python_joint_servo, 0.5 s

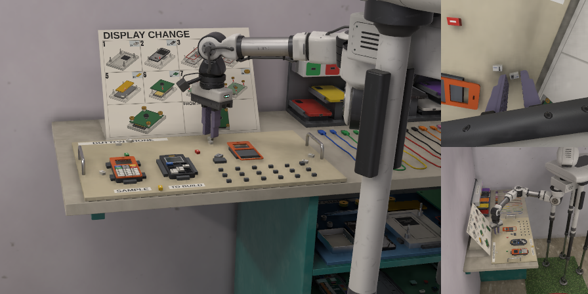R joints 53 94 -96 83 -85 85 -59, 813 -116 34, 0 0 -100, 100 -1 0, 21. Torso joints 644. Base. Camera -525 1120 633, 68 -65 -33, -68 -73 3
arm.servo_j([0.925, 1.642, -1.669, 1.455, -1.487, 1.480, -1.036])
arm.gripper.move(0.021)
torso.move(0.644)
base.move(0.000, 0.000, 0.000)

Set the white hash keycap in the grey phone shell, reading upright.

arm.servo_j([0.924, 1.633, -1.678, 1.455, -1.495, 1.470, -1.035])
arm.gripper.move(0.010)
